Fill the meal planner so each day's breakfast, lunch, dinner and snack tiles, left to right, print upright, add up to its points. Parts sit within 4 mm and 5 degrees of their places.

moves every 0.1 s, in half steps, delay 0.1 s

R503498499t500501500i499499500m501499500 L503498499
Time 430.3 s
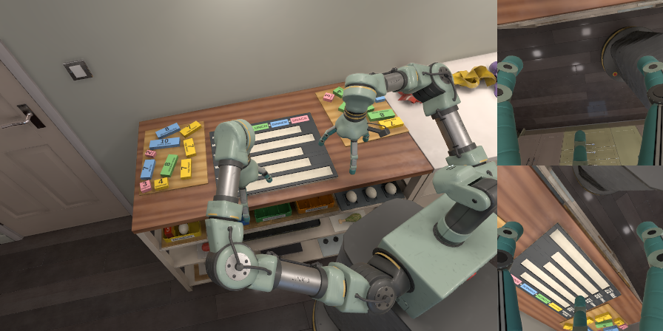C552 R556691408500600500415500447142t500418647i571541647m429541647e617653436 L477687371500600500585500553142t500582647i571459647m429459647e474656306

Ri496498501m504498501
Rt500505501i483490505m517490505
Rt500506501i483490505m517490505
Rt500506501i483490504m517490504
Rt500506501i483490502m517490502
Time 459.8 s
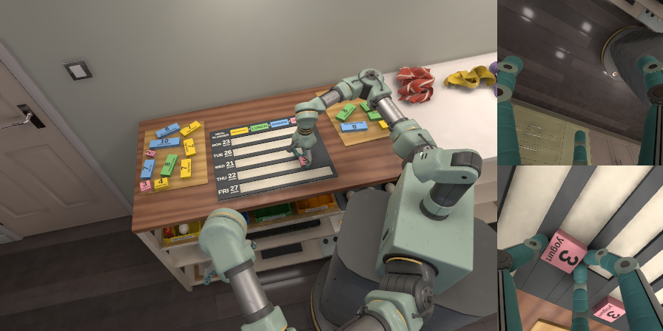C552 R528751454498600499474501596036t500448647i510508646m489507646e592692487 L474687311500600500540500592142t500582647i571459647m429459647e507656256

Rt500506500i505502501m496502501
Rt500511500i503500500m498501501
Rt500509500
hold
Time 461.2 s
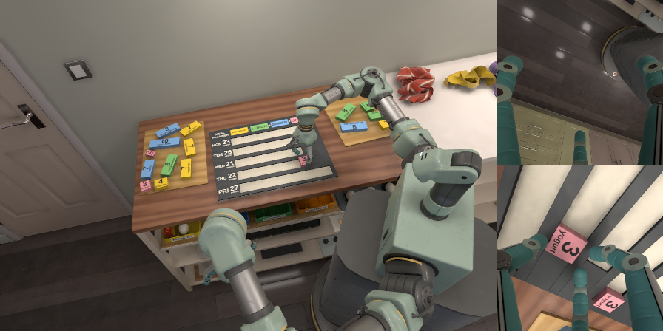C552 R529746454498600499475501597048t500447647i518511646m482511646e593689487 L473687311500600500540500592142t500582647i571459647m429459647e507656256

R576476556501508498500
R597482571501510498500
R612488581501512498500
R619492585501512498500
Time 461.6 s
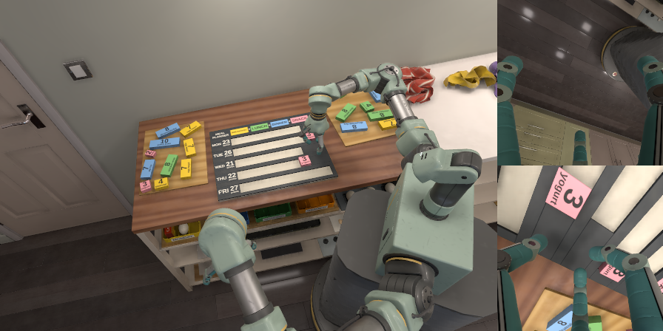C552 R541742464498600499479501598048t500447647i518511646m482511646e608689490 L473687311500600500540500592142t500582647i571459647m429459647e507656256

R619498585501512498500
R618502587501514498500
R618508587501514498500
R616512583502512497500
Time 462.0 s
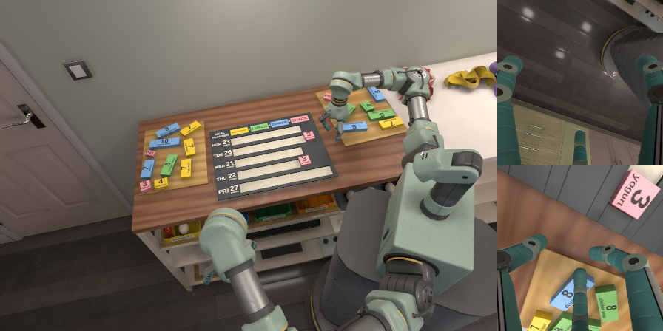C552 R566742482498600499488501599048t500447647i518511646m482511646e633695489 L474687311500600500540500592142t500582647i571459647m429459647e507656256

R605512574502510497500
R588510563502510497500
R563508546
R540506530501504498500
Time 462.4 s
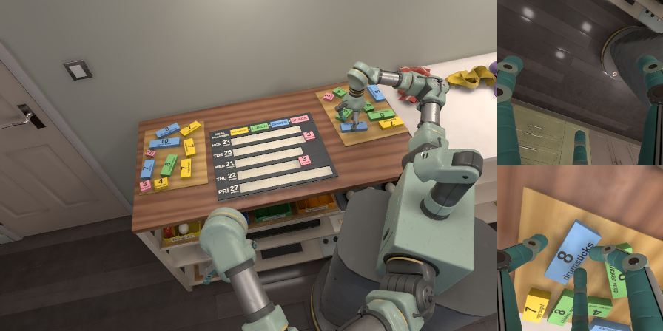C552 R585745496499600500495500600048t500447647i518511646m482511646e651703484 L474687311500600500540500592142t500582647i571459647m429459647e507656256

R520502513501502498500
hold
hold
hold
hold
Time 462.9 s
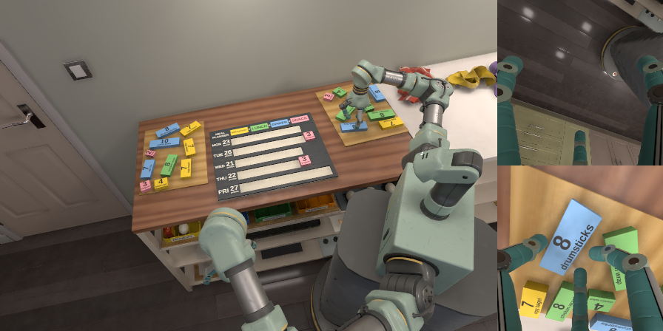C552 R589746499500600500496500600048t500447647i518511646m482511646e655704482 L474687311500600500540500592142t500582647i571459647m429459647e507656256

hold
R499496497
hold
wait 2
R500506496
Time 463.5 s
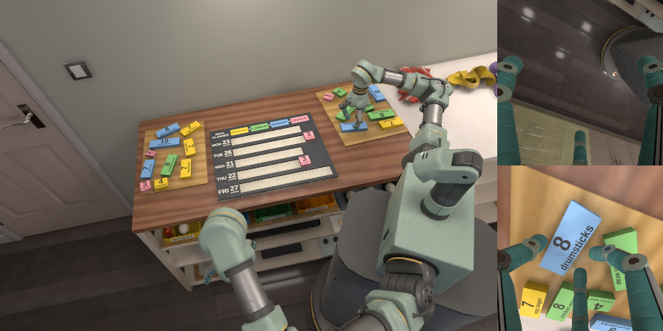C552 R589746499500600500496500600048t500447647i518511646m482511646e655704483 L474687311500600500540500592142t500582647i571459647m429459647e507656256

R500514496
R502522497
R501522498
R501518498
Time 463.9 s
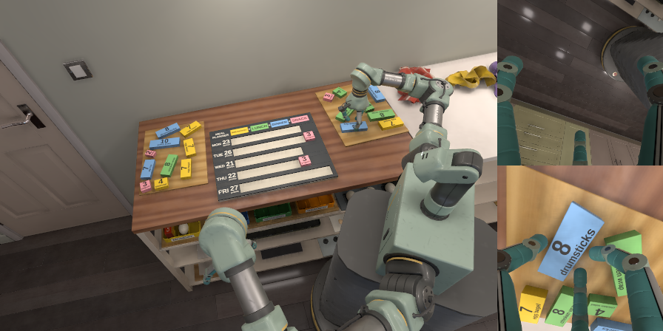C552 R589749498501600500497500600048t500447647i518511646m482511646e655705482 L474687311500600500540500592142t500582647i571459647m429459647e507656256

R501510498
R501504498
hold
hold
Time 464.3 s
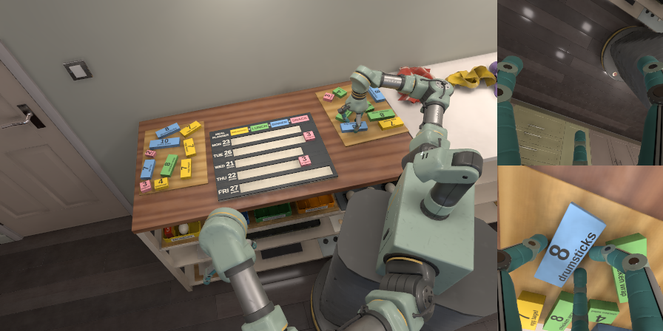C552 R588751499500600500496500600048t500447647i518511646m482511646e655705482 L474687311500600500540500592142t500582647i571459647m429459647e507656256

hold
Rt500506500i493496501m507496501
hold
Ri493495500m507495500
Rt500503500i494496499m505496499
Rt500505500i492494498m507495498
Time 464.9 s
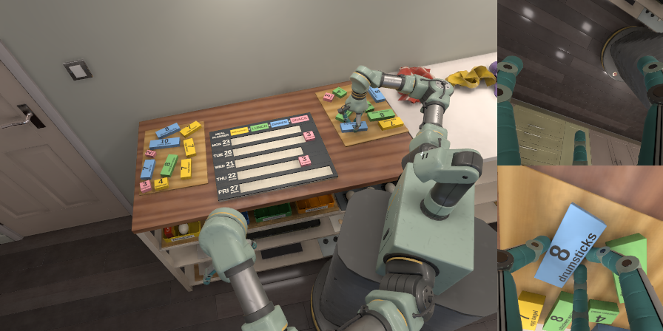C552 R588751499500600500496500600038t500451647i513508648m487508648e655705482 L474687311500600500540500592142t500582647i571459647m429459647e507656256

Rt500507500i491493496m509494496
Rt500509500i490492495m509493496
Rt500511499i492492494m508493495
Rt500514498i495492494m506494495
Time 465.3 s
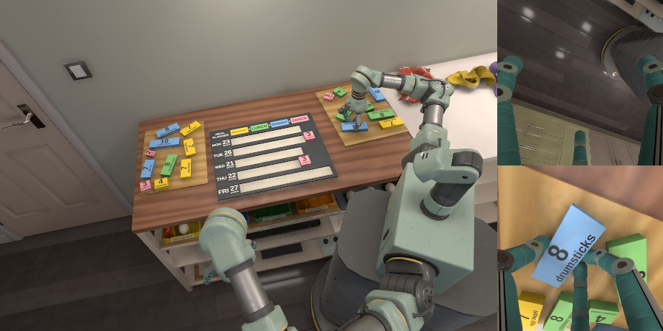C552 R588751499500600500496500600032t500451647i509507647m491506647e655705482 L474687311500600500540500592142t500582647i571459647m429459647e507656256

Rt500516497i498493496m503495496
hold
hold
R501488498
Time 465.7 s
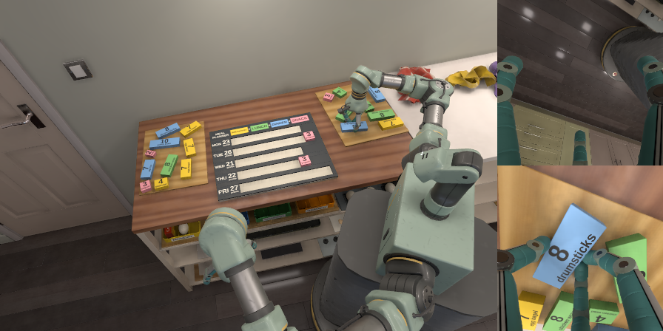C552 R588751499500600500496500600030t500452647i509507646m493506646e655705482 L474687311500600500540500592142t500582647i571459647m429459647e507656256

R502478497
R500466496500502500500
R497462493500506500500
R487460490502516501500
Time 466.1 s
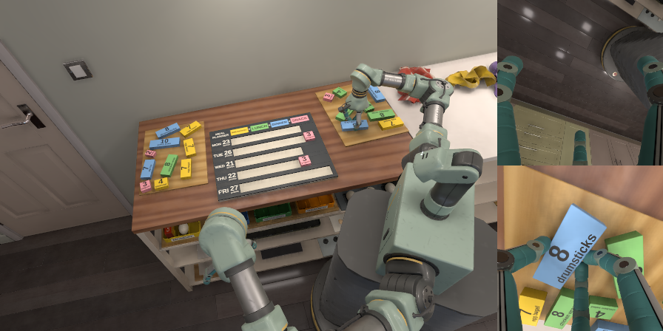C552 R588749499500600500497500600030t500452647i509507646m493507645e655704482 L474687311500600500540500592142t500582647i571459647m429459647e507656256

R477462481502526501500
R463470468502542501500
R451478458501556498500
R441486452501568498500
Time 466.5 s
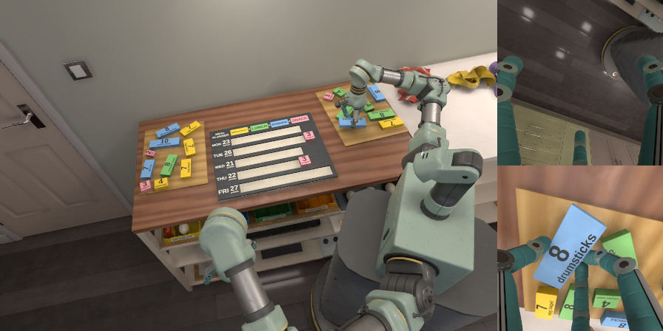C552 R585743496500600500509500600030t500452647i509507646m493507645e651702484 L474687311500600500540500592142t500582647i571459647m429459647e507656256

R435490449503572499500
R436494447502574501500e435468514
R436496447502574501500
R436496447500576500500
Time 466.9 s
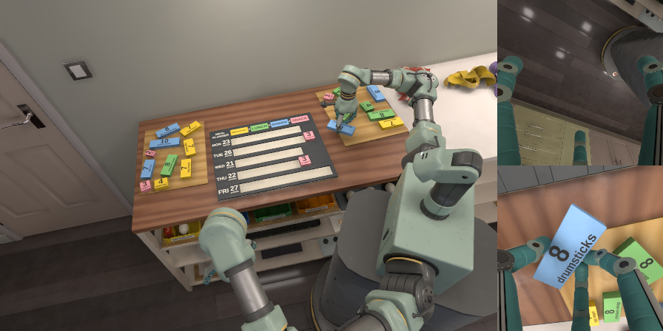C552 R572741486502600502555498584030t500452647i509507646m493507645e640697488 L473687311500600500540500592142t500582647i571459647m429459647e507656256

R436496447501576498500
R435496449501576498500
R435496449501574498500
R435498449500574500500
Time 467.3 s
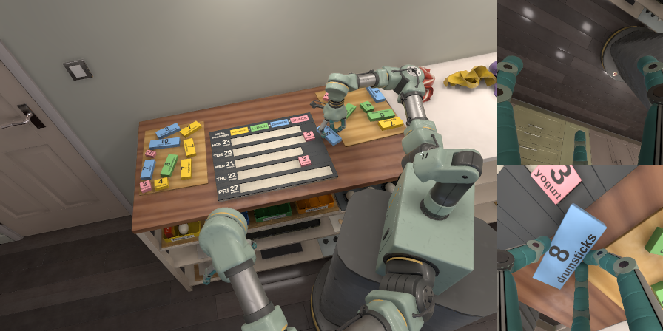C552 R560740477503600502588496548030t500452647i509507646m493507645e626692490 L474687311500600500540500592142t500582647i571459647m429459647e507656256

R435498449500574500500
R435498449500576500500
R435496449501576498500
R435496449501574498500
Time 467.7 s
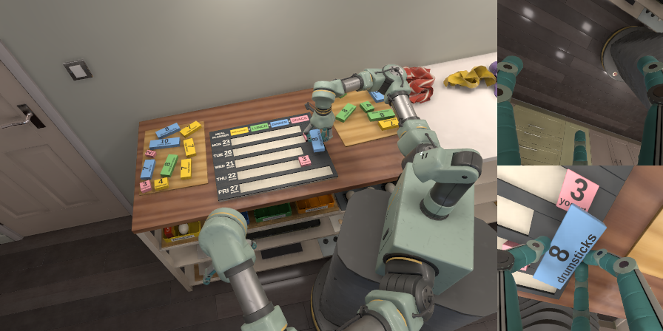C552 R547740467505600500600495502030t500452647i509507646m493507645e611691490 L474687311500600500540500592142t500582647i571459647m429459647e507656256

R438498448498574499500
R437498450498574499500
R437498450498576499500
R435498449500574500500
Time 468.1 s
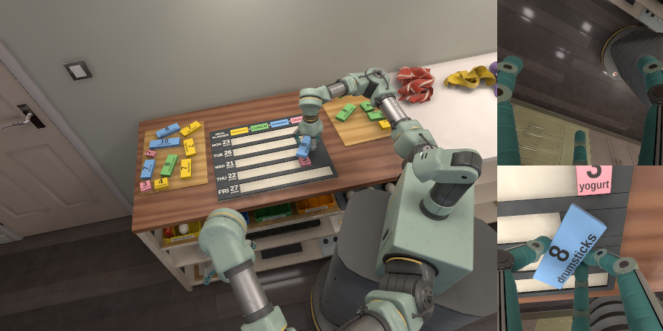C552 R535740457506600497589494455030t500452647i509507646m493507645e595692488 L473687311500600500540500592142t500582647i571459647m429459647e507656256

R435502449500574500500
R437504450498574499500
R439506451498574499500
R446508455497566501500
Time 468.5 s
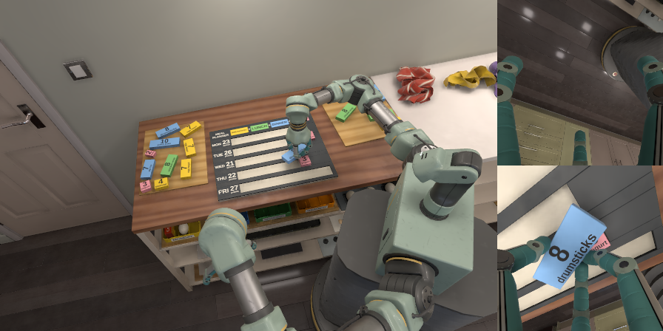C552 R522741448504600494557493418030t500452647i509507646m493507645e581695484 L473687311500600500540500592142t500582647i571459647m429459647e507656256

R455510463499556502500
R469508474499540502500
R481504481500526500500
hold
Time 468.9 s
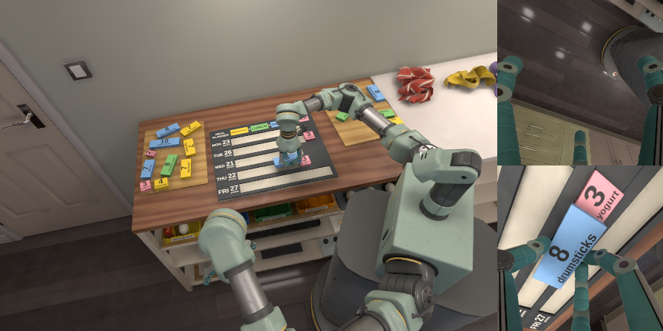C552 R513743440502600492523492403030t500452647i509507646m493507645e571700479 L473687311500600500540500592142t500582647i571459647m429459647e507656256

hold
hold
R502498501
hold
R503502499504500500500
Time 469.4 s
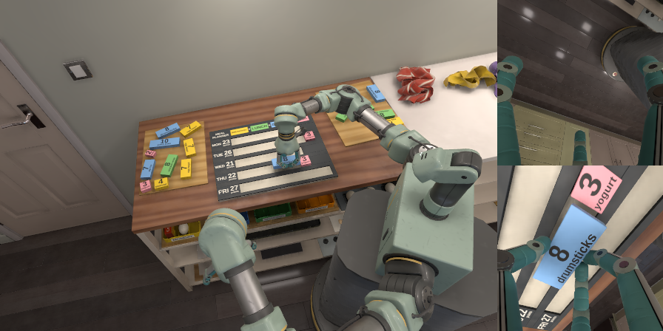C552 R512744439502600492518492402030t500452647i509507646m493507645e570700479 L473687311500600500540500592142t500582647i571459647m429459647e507656256

R506508501509496501500
R506516501511494502500
R506520501
R504522500
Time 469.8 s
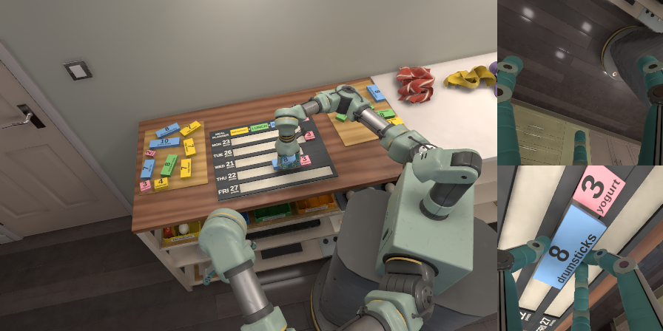C552 R512745440501600496520496402030t500452647i509507646m493507645e570700478 L473687311500600500540500592142t500582647i571459647m429459647e507656256

R503516499
R502510501
R502504504
R502502504503500499500
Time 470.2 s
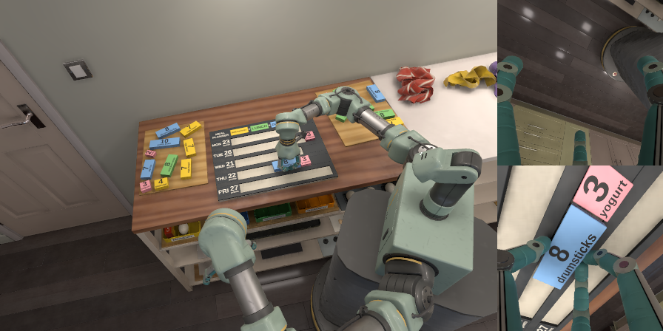C552 R512749440501600497521497402030t500452647i509507646m493507645e570702479 L473687311500600500540500592142t500582647i571459647m429459647e507656256

R503502502506500501500
R506502499508500502500
R507502497506500501500
hold
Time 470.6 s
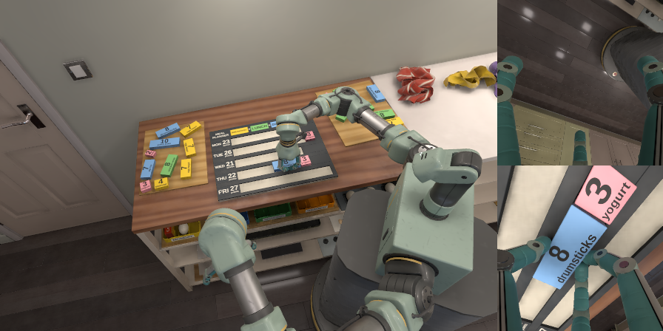C552 R512750440500600500521500402030t500452647i509507646m492507645e570702479 L473687311500600500540500592142t500582647i571459647m429459647e507656256

hold
R503498499
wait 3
R504498500
R505498503
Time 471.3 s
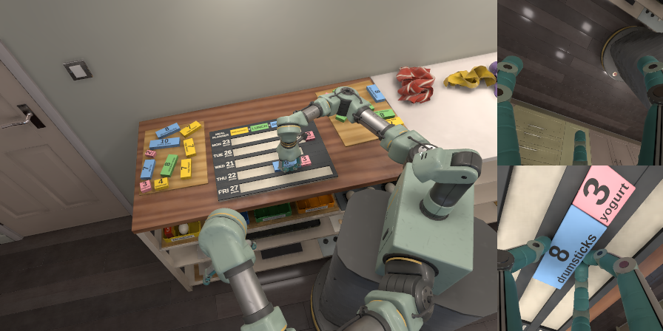C552 R513751440500600502521501402030t500452647i509507646m492507645e570702478 L473687311500600500540500592142t500582647i571459647m429459647e507656256

hold
hold
hold
Rt500490499i507504499m493504499
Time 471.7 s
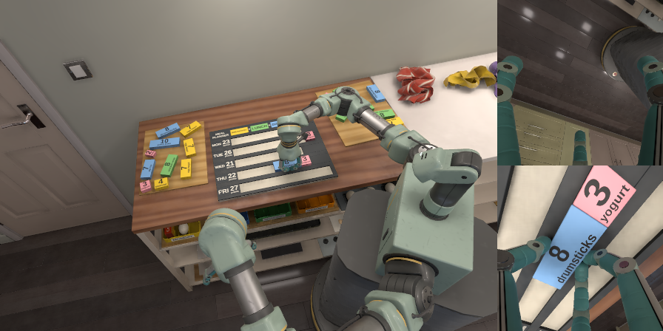C552 R513751440500600501521501402030t500452647i509507646m492507645e570702479 L473687311500600500540500592142t500582647i571459647m429459647e507656256

Rt500485499
Rt500482498i507504499m493504499
Rt500494500i509505500m492505500
Rt500505501i504502501m494502501
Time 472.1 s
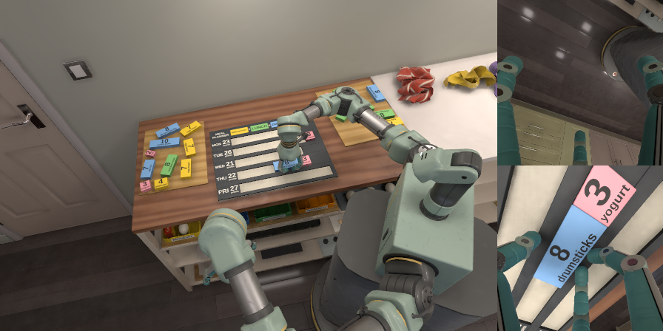C552 R513751440500600501521501402050t500437645i515511645m486510644e570702479 L473687311500600500540500592142t500582647i571459647m429459647e507656256

Rt500510501i502500501m497500502
Rt500508501i500498502
Ri499498501
Rt500502500m500499501
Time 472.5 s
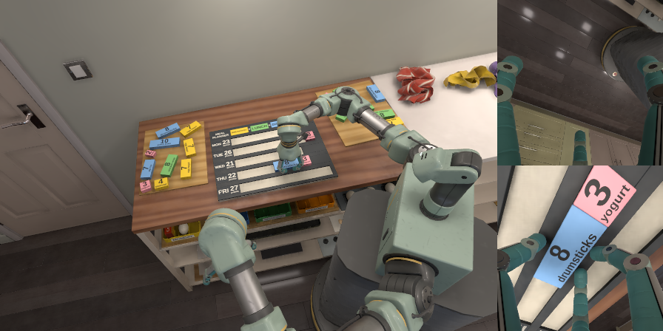C552 R513751440500600502521501402049t500446647i519512646m482511646e570702479 L473687311500600500540500592142t500582647i571459647m429459647e507656256

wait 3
R503492499
R503484499
R506472501502502501500
R510466506502504501500
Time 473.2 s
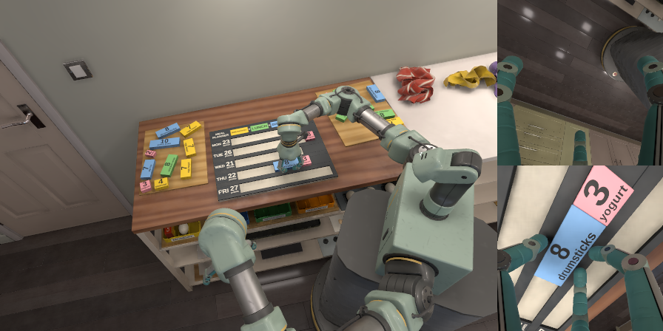C552 R513749440501600502521501402047t500447646i518511647m482511647e570702479 L473687311500600500540500592142t500582647i571459647m429459647e507656256

R525466520500512500500
R545470537498520499500
R569476559500530500500
R586482574500536500500
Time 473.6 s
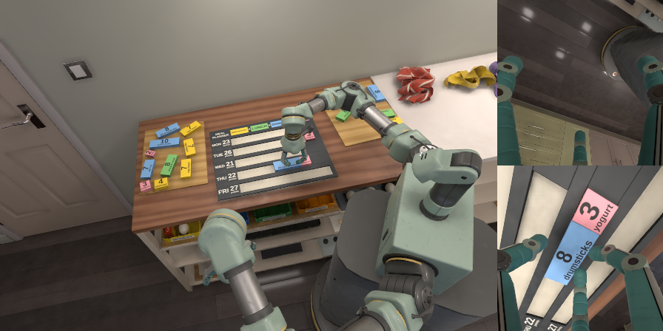C552 R518743445501600502512502401047t500447646i518511647m482511647e575698481 L473687311500600500540500592142t500582647i571459647m429459647e507656256

R598488586500542500500
R602492591498544499500
R606496591498546499500
R606498591500546500500
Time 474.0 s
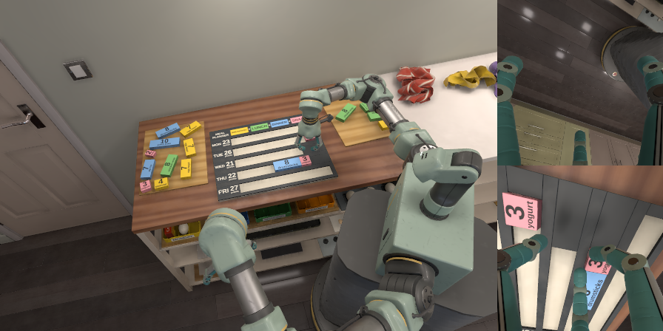C552 R537742461501600501484501401047t500447646i518511647m482511647e595698489 L474687311500600500540500592142t500582647i571459647m429459647e507656256

R604498590500546500500
R604498590500546500500
R604498590500546500500
R604496590500546500500
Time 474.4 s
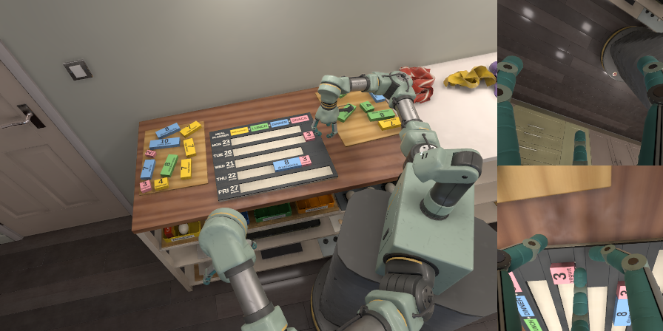C552 R556742479501600500455500411047t500447646i518511647m482511647e620699491 L474687311500600500540500592142t500582647i571459647m429459647e507656256

R604496590500546500500
R604498590500546500500
R604500590501546498500
R603502589503546499500
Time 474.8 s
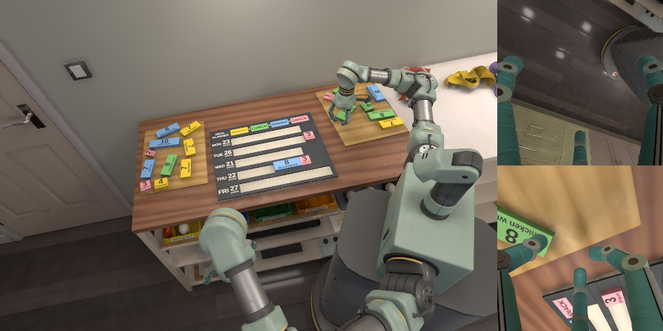C552 R576742496500600499430500428047t500447646i518511647m482511647e641700488 L474687311500600500540500592142t500582647i571459647m429459647e507656256

R603506589502546501500
R601510588502546501500
R593512578500540500500e542504481
R578512564501534498500e528506489
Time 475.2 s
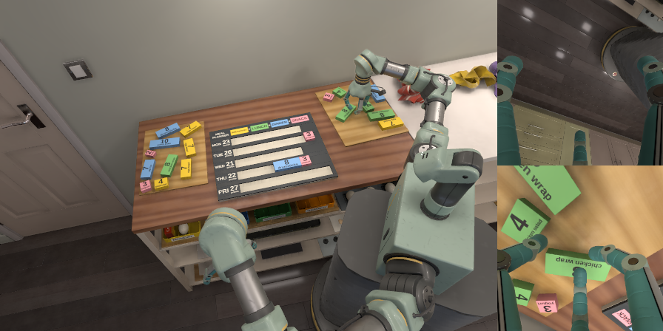C552 R595744514500600500412499452047t500447646i518511647m482511647e655700482 L474687311500600500540500592142t500582647i571459647m429459647e507656256

R554508545501524498500
R536506529503516499500
R518502513
hold
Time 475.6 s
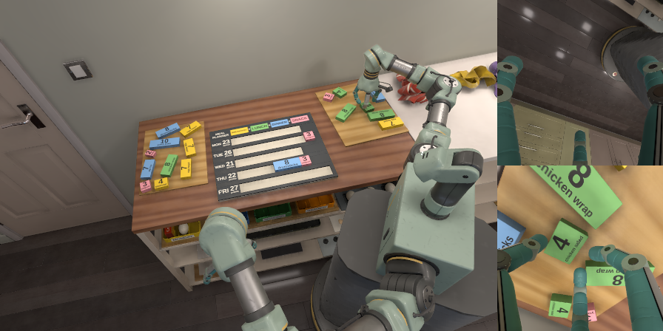C552 R605746522500600500406500466047t500447646i518511647m482511647e660700480 L474687311500600500540500592142t500582647i571459647m429459647e507656256

hold
R499496497500500500500
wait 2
R500506496
R500514496500502500500
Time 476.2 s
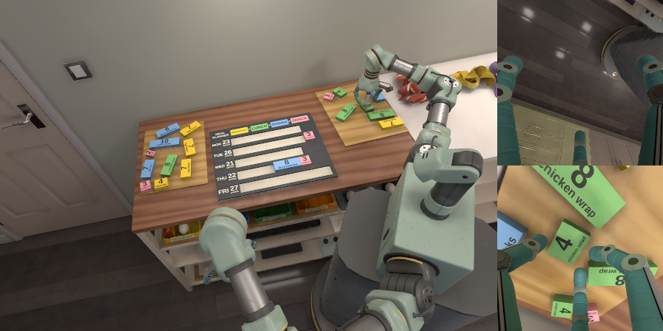C552 R605746523500600500406500466047t500447646i518511647m482511647e660700480 L474687311500600500540500592142t500582647i571459647m429459647e507656256

R501520498
R501522498
R501518498
R502512497
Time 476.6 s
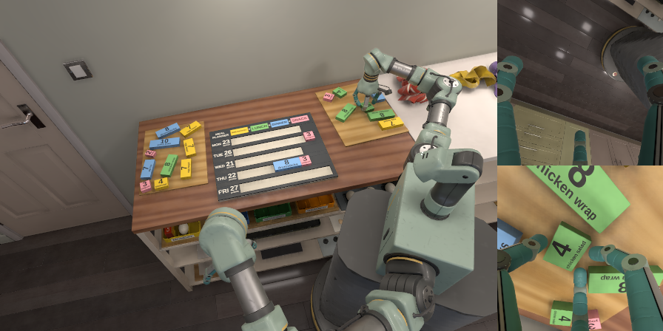C552 R605750522500600500406500467047t500447646i518511647m482511647e660701480 L474687311500600500540500592142t500582647i571459647m429459647e507656256

hold
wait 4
R499496497
hold
hold
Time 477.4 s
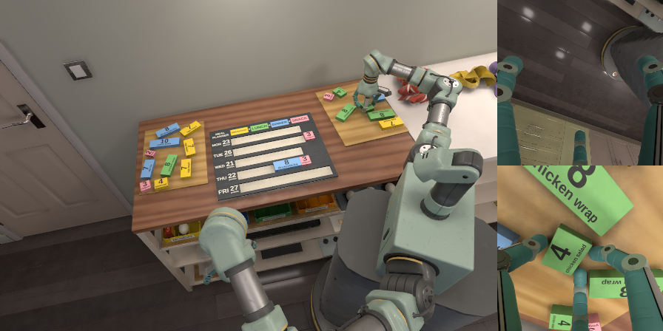C552 R605752522500600500406500467047t500447646i518511647m482511647e661701480 L474687311500600500540500592142t500582647i571459647m429459647e507656256

R500496496
hold
hold
R501496498t500506500i492495500m508495500
hold
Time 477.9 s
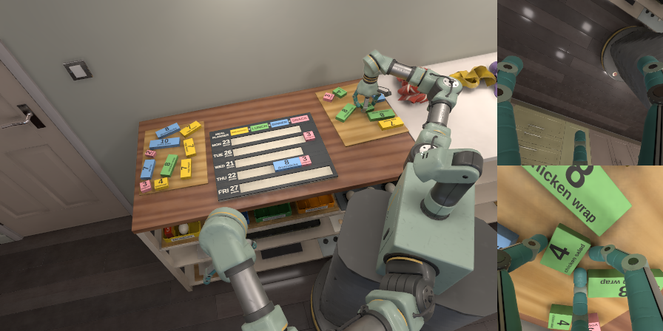C552 R605751522500600500406500467047t500447646i518511647m482511647e661701480 L474687311500600500540500592142t500582647i571459647m429459647e507656256

hold
Rt500504500i496497499m506496499
Rt500506500i495496499m508495498
Rt500508500i493495498m509494497
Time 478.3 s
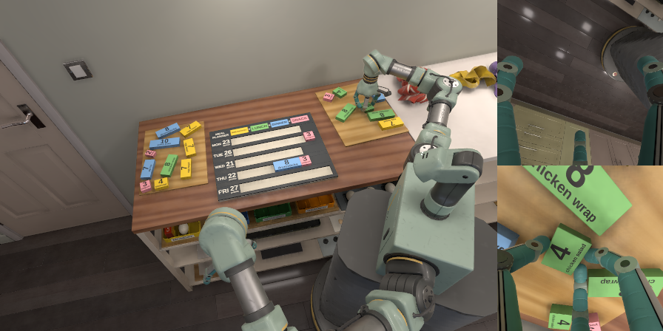C552 R605751522500600500406500467036t500451647i512507647m488508648e660701480 L474687311500600500540500592142t500582647i571459647m429459647e507656256

Rt500510500i493494497m510492495
Rt500512499i493494496m508491494
Rt500513498i494494495m505491494
hold
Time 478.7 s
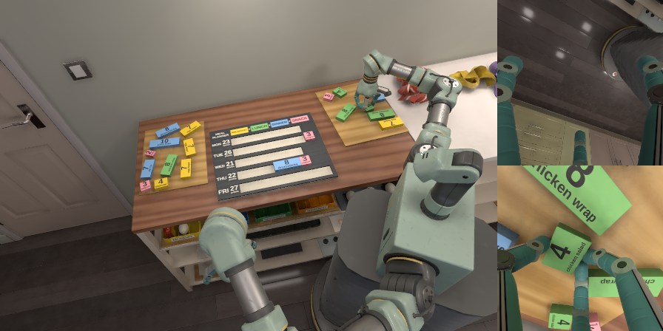C552 R605751522500600500406500467031t500451647i509506647m492507647e660701480 L474687311500600500540500592142t500582647i571459647m429459647e507656256

hold
hold
R501488498
R499478497
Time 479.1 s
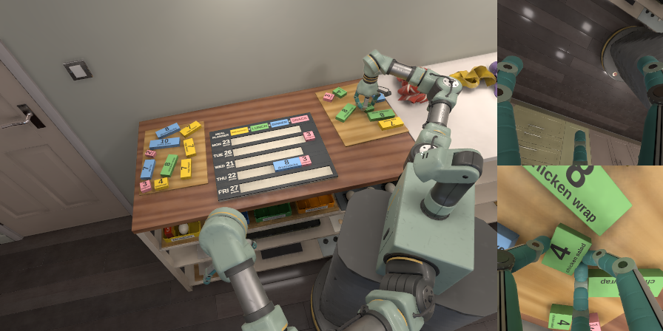C552 R605751522500600500406500467031t500452647i508506646m491507646e660701480 L474687311500600500540500592142t500582647i571459647m429459647e507656256

R498466496500498500500
R494460491500496500500
R477460484500492500500
R457464471500486500500
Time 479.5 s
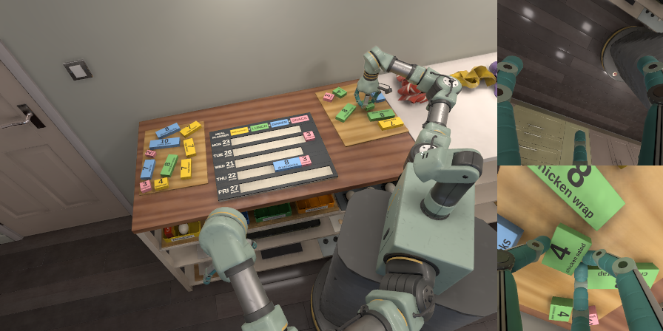C552 R604747522500600500406500466031t500452647i508506646m491507646e660700480 L474687311500600500540500592142t500582647i571459647m429459647e507656256

R429470454499476502500
R409478442499468502500
R394484432499462502500
R386490430499460502500
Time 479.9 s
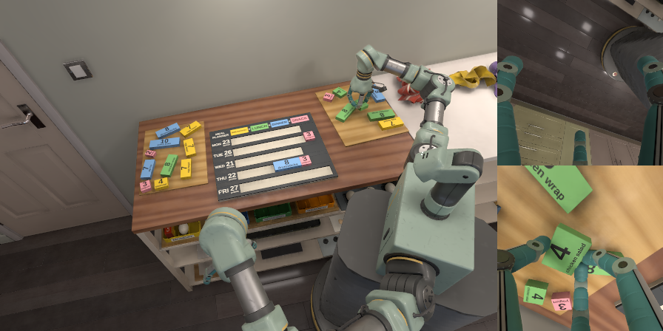C552 R593741515499600499412499453031t500452647i508506646m491507646e653700483 L474687311500600500540500592142t500582647i571459647m429459647e507656256

R384494426498458503500
R384496426498458503500
R384496426498458503500e399496523 Le499500502
R384496426498458503500
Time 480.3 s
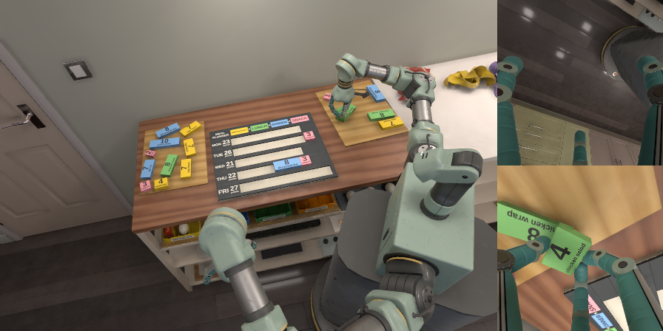C552 R570740501499600498427498431031t500452647i508506646m491507646e638700488 L474687311500600500540500592142t500582647i571459647m429459647e507656256

R382496428498458503500
R384498426499460502500
R382498428499460502500
R384496426497460501500
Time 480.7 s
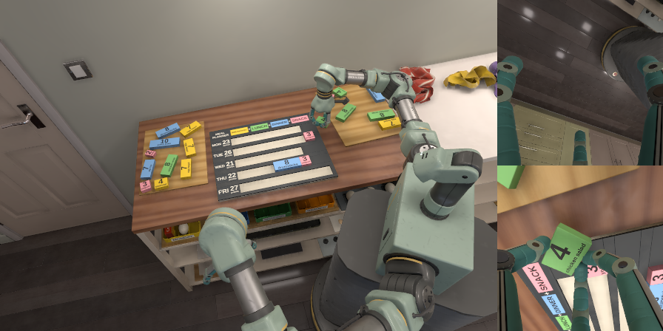C552 R548740488498600496449496414031t500452647i508506646m491507646e617699491 L474687311500600500540500592142t500582647i571459647m429459647e507656256

R382496428496458502500
R384496426496458502500
R384500426498458503500
R384502426499460502500
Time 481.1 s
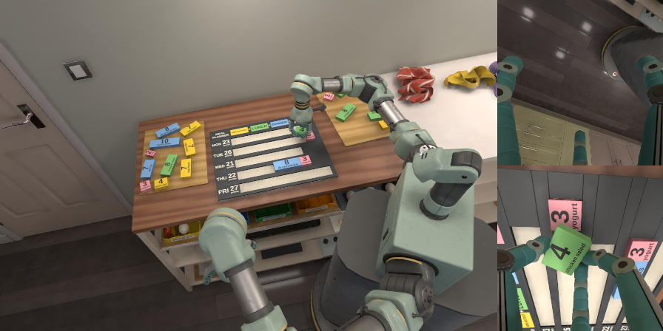C552 R525740474499600494474494404031t500452647i508506646m491507646e593698488 L473687311500600500540500592142t500582647i571459647m429459647e507656256

R384506429499460502500
R386506430497460501500
R398508437497464501500
R416508446499470502500
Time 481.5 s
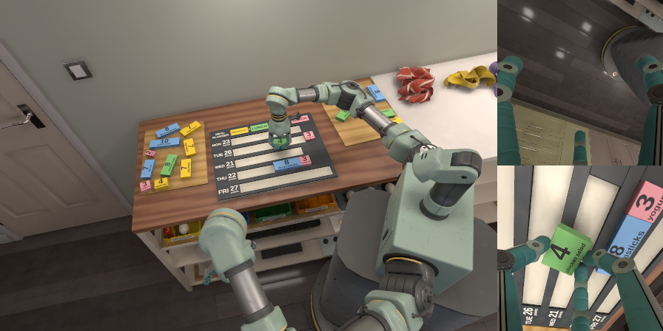C552 R503742460501600493500492400031t500452647i508506646m491507646e570697479 L473687311500600500540500592142t500582647i571459647m429459647e507656256

R441506462499478502500
R464504475499486502500
R483500490
R497498498501498503500
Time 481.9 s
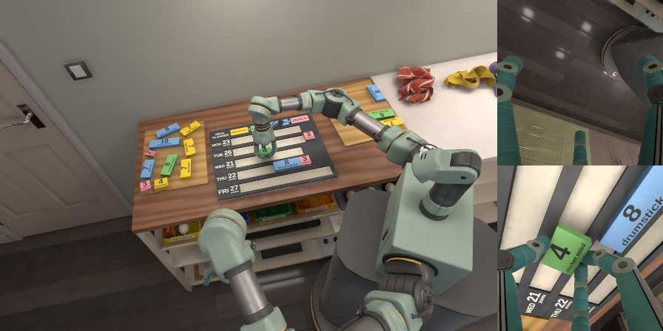C552 R490743452502600492516491402031t500452647i508506646m491507646e557696469 L473687311500600500540500592142t500582647i571459647m429459647e507656256

hold
hold
R503498499
hold
